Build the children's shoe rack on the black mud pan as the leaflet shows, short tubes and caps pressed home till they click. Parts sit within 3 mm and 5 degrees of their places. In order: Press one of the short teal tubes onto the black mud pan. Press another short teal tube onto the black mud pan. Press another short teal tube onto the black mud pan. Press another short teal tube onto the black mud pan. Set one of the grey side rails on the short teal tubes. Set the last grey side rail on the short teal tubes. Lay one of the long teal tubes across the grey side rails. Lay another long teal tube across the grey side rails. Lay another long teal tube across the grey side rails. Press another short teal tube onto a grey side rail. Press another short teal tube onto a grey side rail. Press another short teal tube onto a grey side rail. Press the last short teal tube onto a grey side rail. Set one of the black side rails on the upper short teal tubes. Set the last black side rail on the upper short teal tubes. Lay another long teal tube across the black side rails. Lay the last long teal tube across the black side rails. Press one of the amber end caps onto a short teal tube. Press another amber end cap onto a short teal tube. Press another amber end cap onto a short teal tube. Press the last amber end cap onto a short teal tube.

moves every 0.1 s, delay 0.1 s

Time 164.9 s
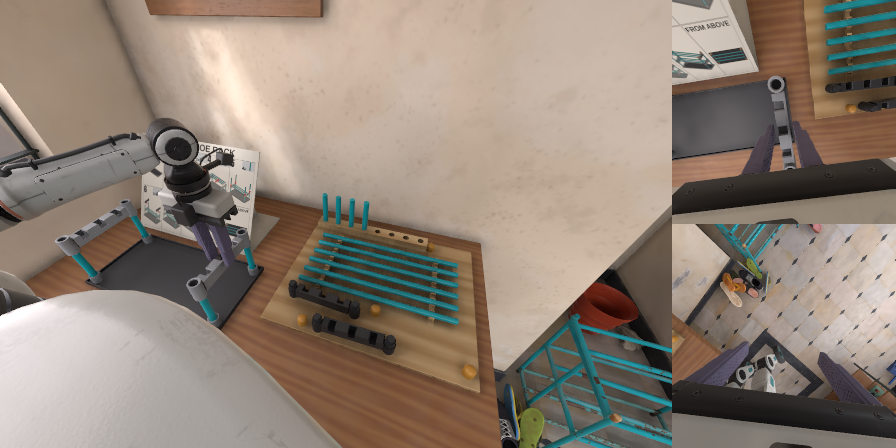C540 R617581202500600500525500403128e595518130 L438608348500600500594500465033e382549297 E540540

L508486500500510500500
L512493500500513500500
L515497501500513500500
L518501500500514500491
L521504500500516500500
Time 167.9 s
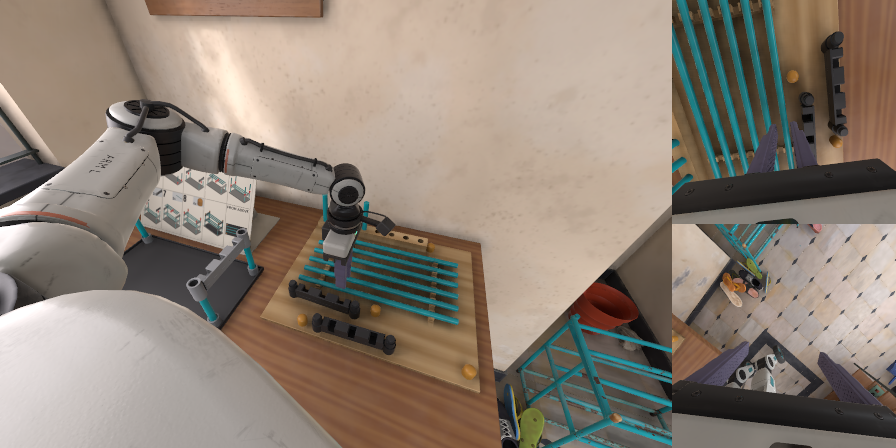C540 R617581202500600500525500403128e595518130 L505630349500600499466500406024e436537338 E540540

L500502500e501497500
L499509499
L499517498
L500519499
L500516500
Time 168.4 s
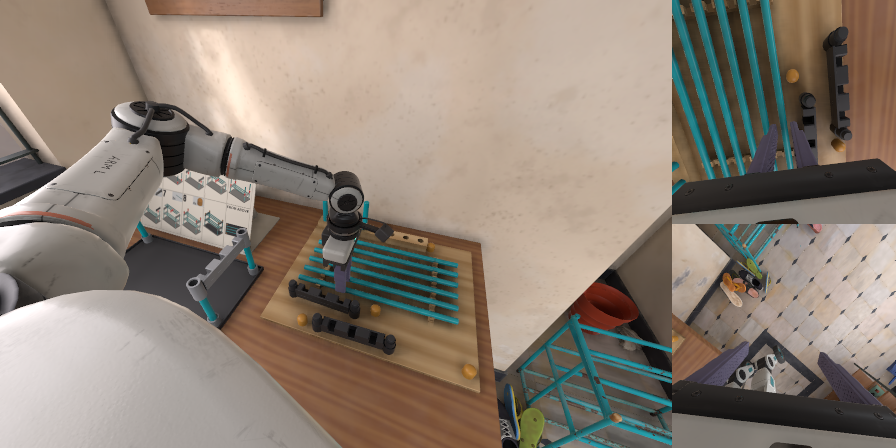C540 R617580202500600500525500403128e595518130 L505635348500600499466499406024e437538338 E540540

L500512500
L500509500
L500505500
hold
hold
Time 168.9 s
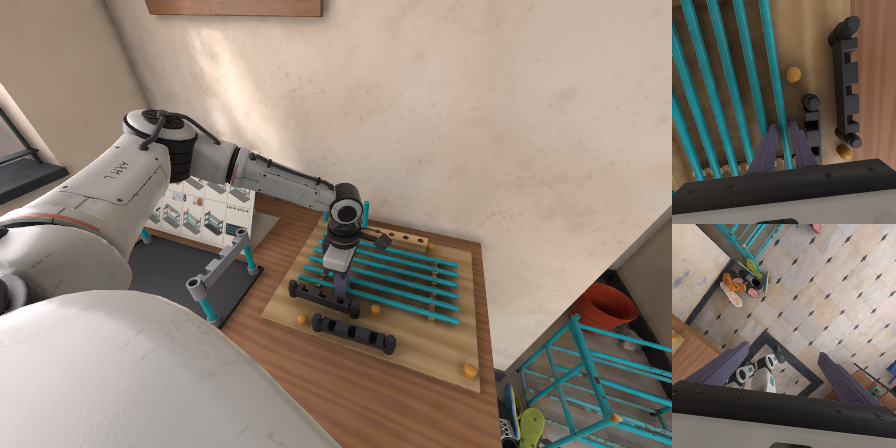C540 R617580202500600500525500403128e595518130 L505640348500600500466500406024e438540339 E540540

L500500500501500500475
hold
hold
hold
hold
